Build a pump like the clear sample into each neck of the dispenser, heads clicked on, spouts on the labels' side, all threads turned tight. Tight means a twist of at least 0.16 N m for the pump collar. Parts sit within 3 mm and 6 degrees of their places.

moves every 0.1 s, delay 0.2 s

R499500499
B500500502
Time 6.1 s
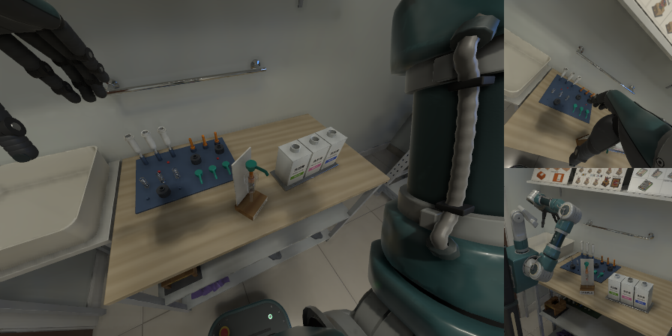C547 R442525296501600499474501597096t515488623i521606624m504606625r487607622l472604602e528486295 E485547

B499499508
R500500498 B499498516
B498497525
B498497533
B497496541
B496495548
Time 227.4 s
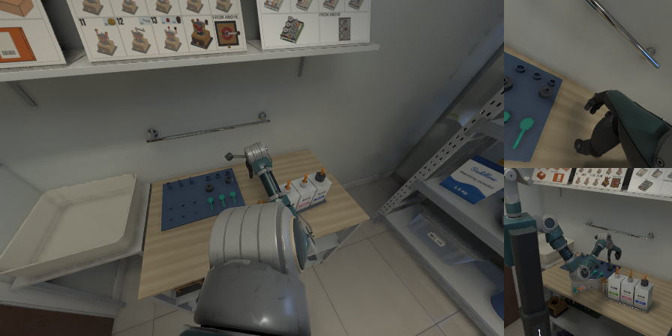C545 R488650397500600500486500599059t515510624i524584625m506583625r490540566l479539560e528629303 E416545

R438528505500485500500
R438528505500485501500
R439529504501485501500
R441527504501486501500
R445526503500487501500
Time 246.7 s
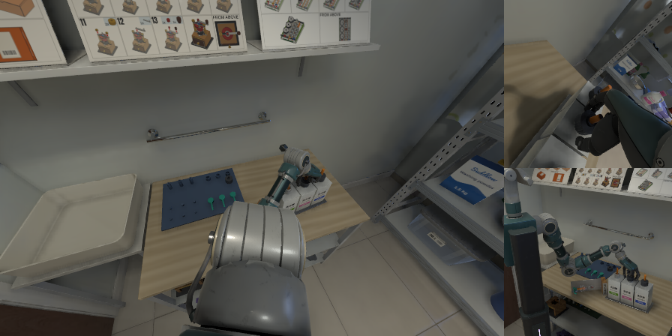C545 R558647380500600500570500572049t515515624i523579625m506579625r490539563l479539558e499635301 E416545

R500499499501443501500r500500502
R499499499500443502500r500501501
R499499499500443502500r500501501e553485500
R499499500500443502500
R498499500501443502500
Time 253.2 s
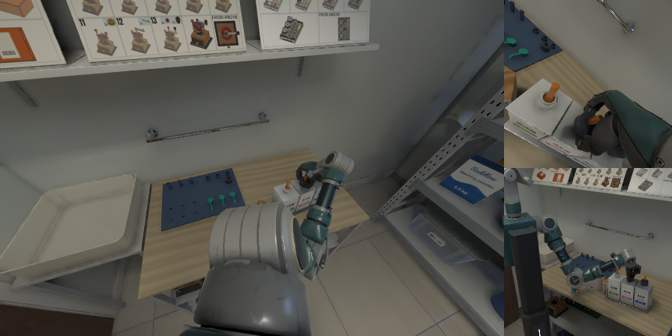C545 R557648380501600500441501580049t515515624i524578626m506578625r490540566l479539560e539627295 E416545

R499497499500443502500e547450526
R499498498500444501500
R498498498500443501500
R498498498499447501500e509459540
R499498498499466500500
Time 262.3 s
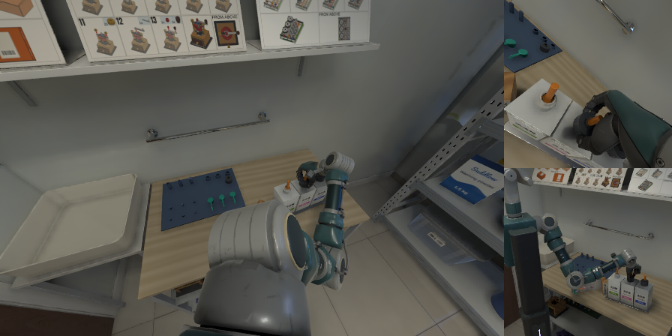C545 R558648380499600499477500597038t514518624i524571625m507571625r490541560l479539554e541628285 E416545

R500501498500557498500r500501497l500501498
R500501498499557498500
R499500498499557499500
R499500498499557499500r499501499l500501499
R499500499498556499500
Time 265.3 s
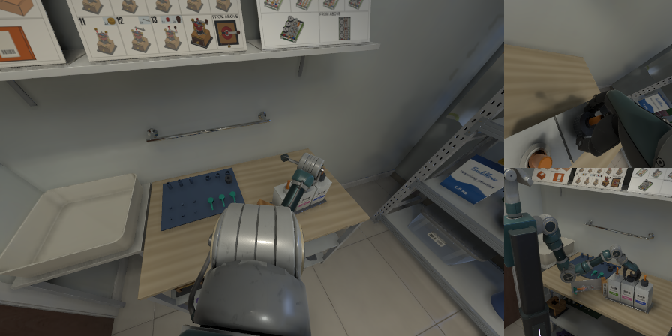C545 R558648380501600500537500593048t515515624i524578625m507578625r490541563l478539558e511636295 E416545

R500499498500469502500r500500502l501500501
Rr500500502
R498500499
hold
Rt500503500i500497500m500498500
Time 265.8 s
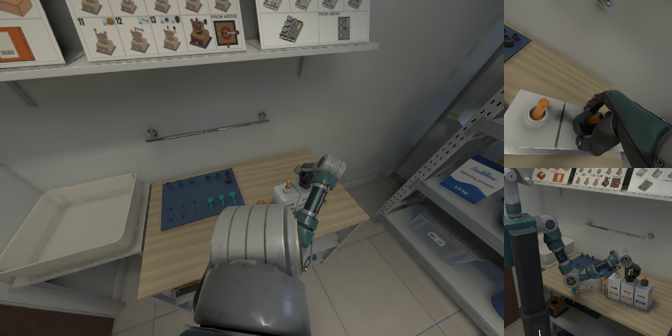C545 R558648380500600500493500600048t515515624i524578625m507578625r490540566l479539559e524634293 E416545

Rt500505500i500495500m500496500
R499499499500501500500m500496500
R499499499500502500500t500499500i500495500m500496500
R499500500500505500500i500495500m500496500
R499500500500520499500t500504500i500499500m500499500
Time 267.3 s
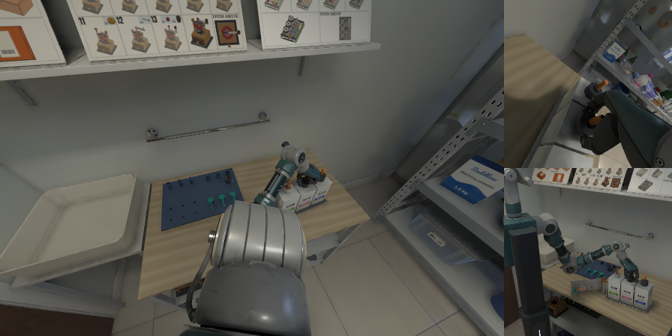C545 R559648380499600500600501508036t506522623i525572626m506572625r490540559l479540554e489630312 E416545

hold
Rt506519496i498489497m500495498r500501499l500501499
hold
hold
Rt505519496i499489498r499501499l500501499
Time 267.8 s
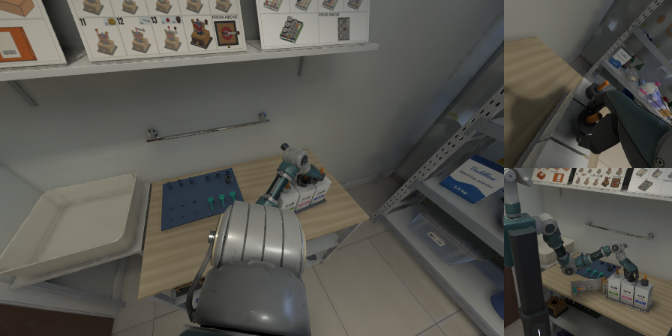C545 R559648380499600500592501538036t515520624i523573625m505570624r490542557l478541552e493633307 E416545

hold
R499499502500504500500
R498499503500510499500
R498499505500514499500
R498498505500515499500
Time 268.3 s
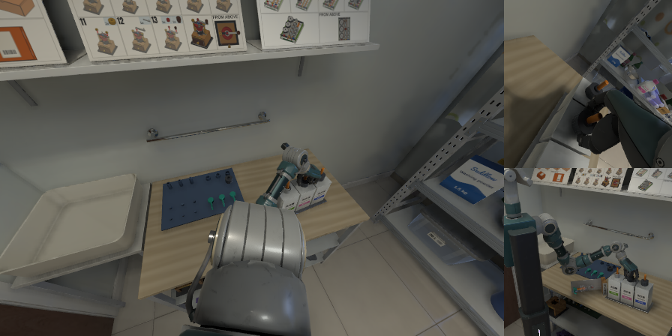C545 R559648380500600500596500529036t512520624i524573625m505571624r490542556l478542551e492632309 E416545

R499498504500511499500
R499499503500506499500t512518496r500501500
hold
Rt515519496
R500500499500500500500
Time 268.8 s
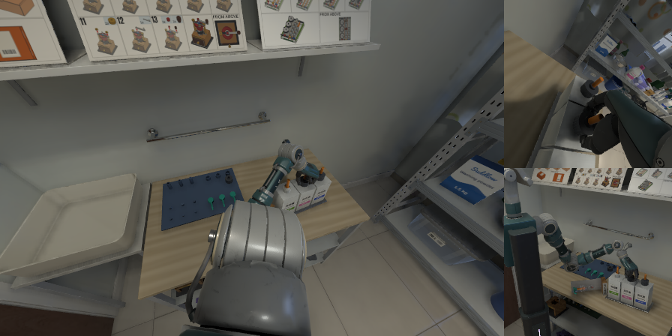C545 R559648381500600499599500516036t509521624i524572625m505571624r490543556l478542551e490630312 E416545

hold
hold
hold
hold
R499498503501500500500t509511499i498494499m500496499
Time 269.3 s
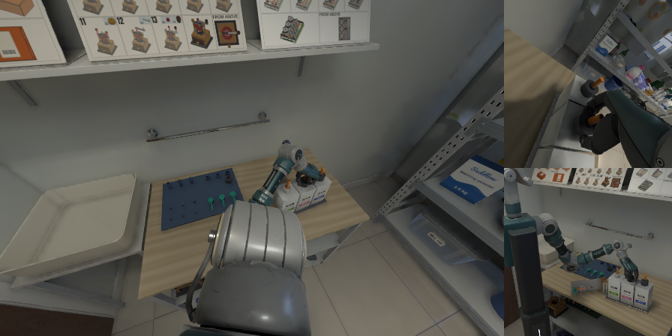C545 R559648380500600499599500517036t509521624i524572625m506571625r490543556l478542551e490630312 E416545

R499498504501499500500t501501500i500499500m500499500
R499498503501499500500t500499500i500501500m500501500
R499499502501499500500t501499500i500502500m500502500
Rt502499500i500503500m500502500
R499497500500498500500t502499500i500503500m500501500
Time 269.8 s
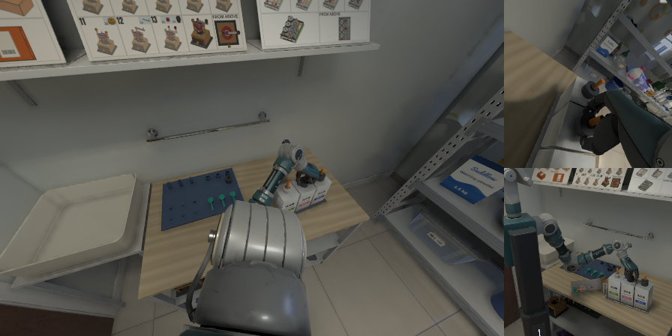C545 R559648381500600500598500518041t508518624i524573625m505574625r490543556l478542551e490630312 E416545

R499484499500500500500t503493500i500507500m501507500r500499502l500499501
R498470499t504492500i500508500m501511500r500500504l501497503
R491458503t504494500m501508500r500499504l501498506
R482456507500498500500t503498500m500502500r500497504l501499504
R467467512500495500500t502499500r500498504
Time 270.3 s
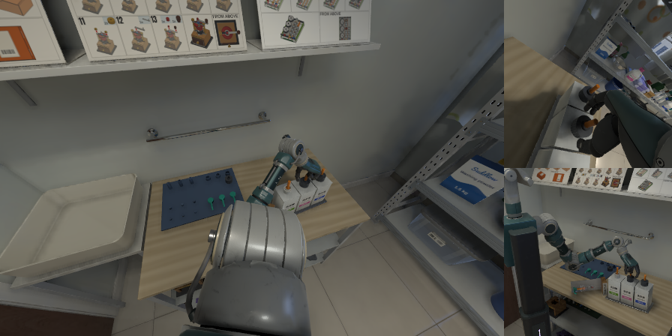C545 R556635382500600500598499519059t513510624i524583625m506585625r490542560l479540555e490628316 E416545

R454484516499493501500m500499500r500499505l500500502e486495504
R448499518499492500500r500501503e483499497
R448509518500492500500r500500502l500500502e482501493
R449516518500492501500r500500501
R450519518500492501500l500500501
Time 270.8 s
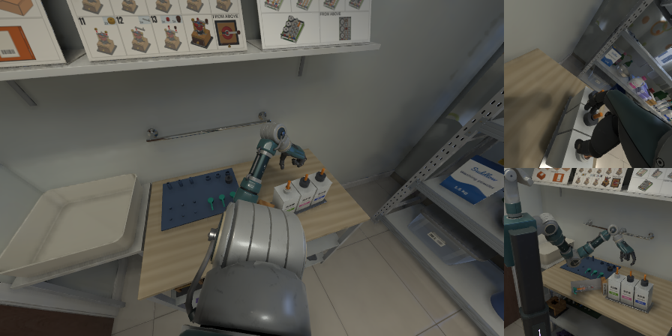C545 R535630390501600500595499530059t514510624i524583625m506584625r490541565l478540558e483626317 E416545

R452522517501492500500
R452524516501492500500
R453526516500492501500
R454527517500491501500l501499501
R455528517501491501500
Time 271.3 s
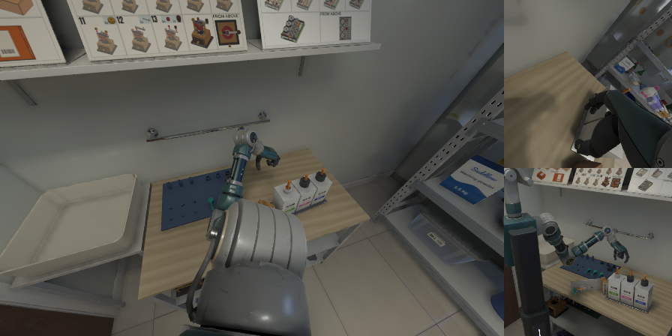C545 R510642399501600499590500543059t514509624i524583625m506584625r490540566l478540559e474626312 E416545

R455528516501492500500
R455528515500492500500
R456529515500492501500
R457530515501492501500
R457530515501492501500
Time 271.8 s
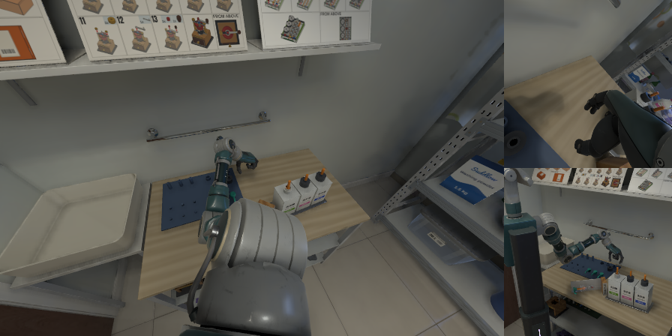C545 R484659409500600499582500557059t514509624i524583625m506584625r490540566l479539560e469624312 E416545

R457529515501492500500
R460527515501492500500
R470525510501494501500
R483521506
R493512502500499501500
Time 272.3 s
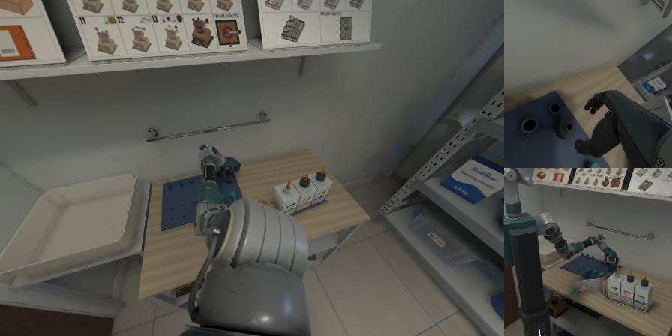C545 R464674416501600500574500567059t514509624i524583625m506584625r490540566l479539560e466619317 E416545

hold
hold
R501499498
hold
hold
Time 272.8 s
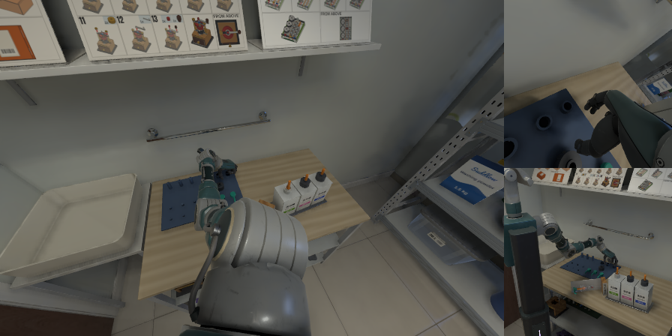C545 R463676417500600500574500567059t514509624i524583625m506584625r490540566l479539560e466618319 E416545

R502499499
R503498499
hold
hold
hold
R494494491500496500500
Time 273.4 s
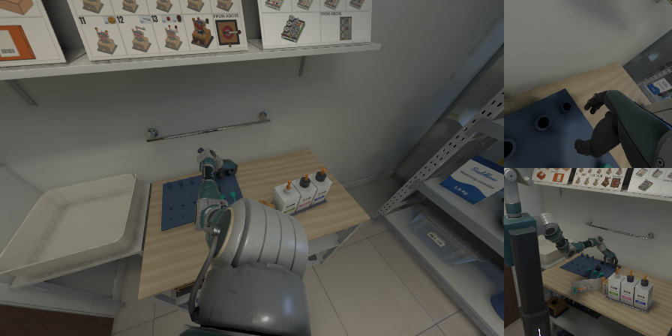C545 R463676417500600500574500567059t514509624i524583625m506584625r490540566l479539560e466618319 E416545

R487490482500492500500
R480489472501490500500
R477491467501488500500
R475496466500487500500
R476501469500488500500
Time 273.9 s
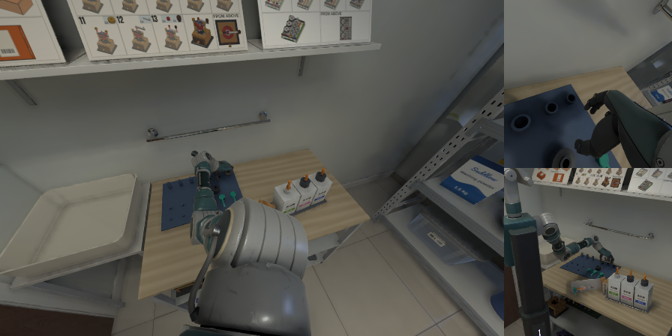C545 R456672408500600500564500577059t514509624i524583625m506584625r490540566l479539560e463624306 E416545

R484509478500492500500
R492513488500495500500
R499510496
hold
R501500499
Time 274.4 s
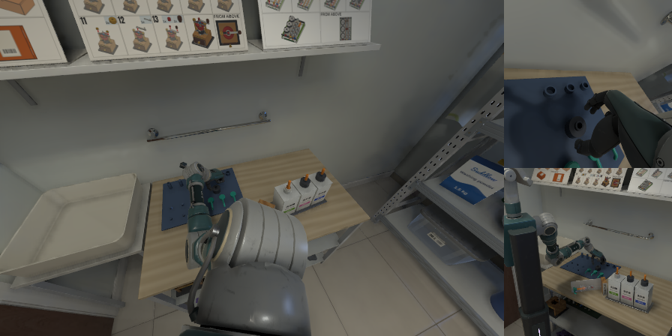C545 R448677398501600500553499585059t514509624i524583625m506584625r490540566l479539560e463628297 E416545

hold
R500501499t501504500i499497500m500497500
R500508499t501506500i499495500m500495500
R500515499i500495500m500495500
R500519499t500505500i500495500m500495500
R500516500t500504500i500495500m500495500
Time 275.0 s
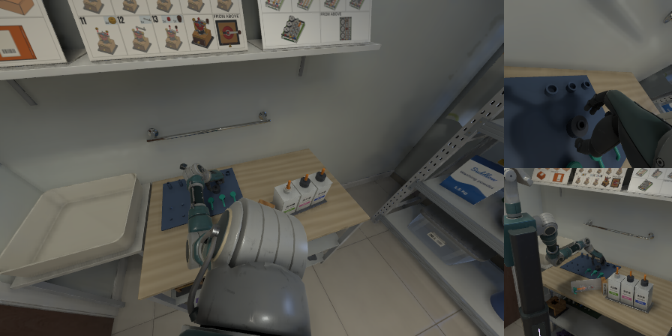C545 R448679398500600500553500585051t515514624i523580625m506580625r490540566l479539560e463628298 E416545

R501509499t500504500i500495500m500495500
Rt500503500i500495500m500495500
Rt500499500i500495500m500495500
Rt500503500i500498499m500499499
Rt501511499i499496499m500497499r500500498l500501498
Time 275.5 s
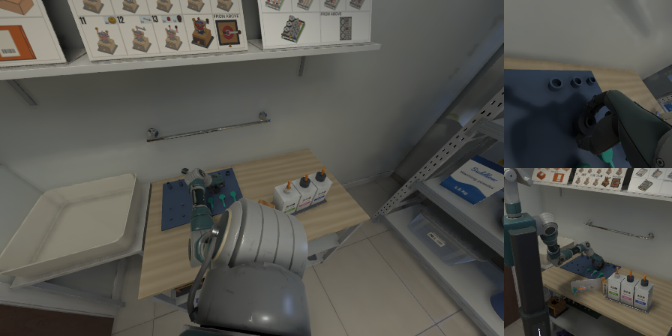C545 R448685399500600500553499585041t515518624i524573626m506573626r490540566l479539560e464628298 E416545

Rt501519497i499494499m500494498r500500497l501500497
Rt501519496i499492499m500492498r500500497l501500497
Rt501519496i499489498m500490497r500500497l501500497
Rr500500497
Rr500500497l500500498
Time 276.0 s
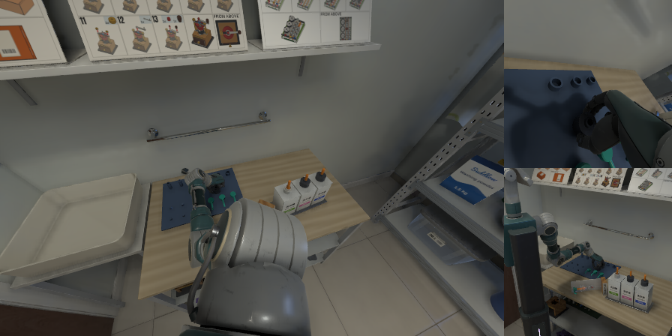C545 R448685398500600500553500585038t515520624i524572626m506573625r490540562l479539556e464628298 E416545

R502497499500499500500r500500497l500500498
R509489497500495500500
R519479494499488501500r500501497l500501498
R535471489499479501500e531518482
R547466486500470501500e548522481
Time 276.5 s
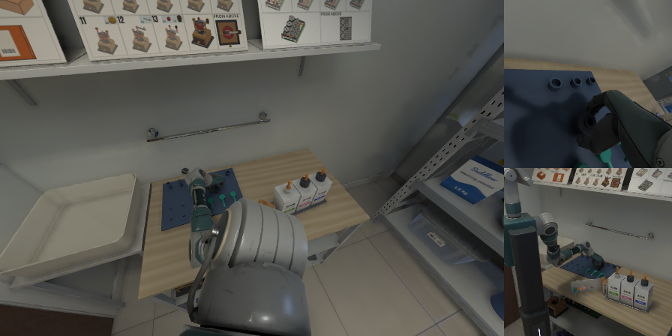C545 R451681397500600500547500589037t515520624i524572626m506573625r490540558l479540553e467630295 E416545

R555463484500465501500r500501499l500501499e561520486
R556460484500463501500e569514495
R556460484500462501500e574506502
R556460484500461501500r499501499l500501499e576498508
R557460484499461501500e574491511
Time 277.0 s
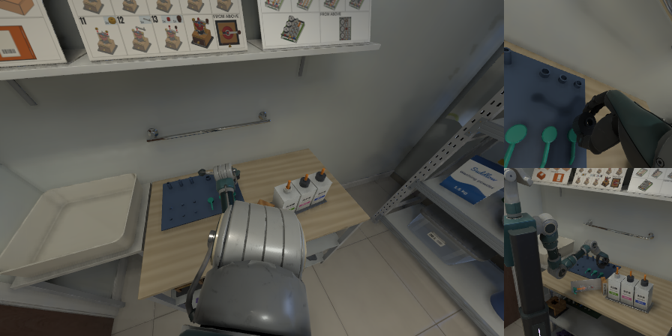C545 R474664391500600500495500600037t515520624i524572626m506573625r490542557l478541551e497639289 E416545

R557460483499462501500
R557461483499462501500
R557462483500462501500
R558463483500462501500e554471517
R558466482499463501500e555464515
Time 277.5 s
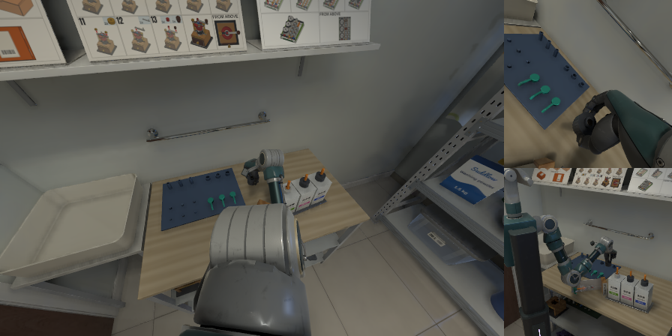C545 R502644382501600500432500573037t515520624i524572626m506573625r490542556l478542551e533630294 E416545

R556470483499464501500e563452509
R554475484499467501500e556451507
R544484486499474501500e536464506
R531493490499481500500e522475504
R515499495499490500500e512485503
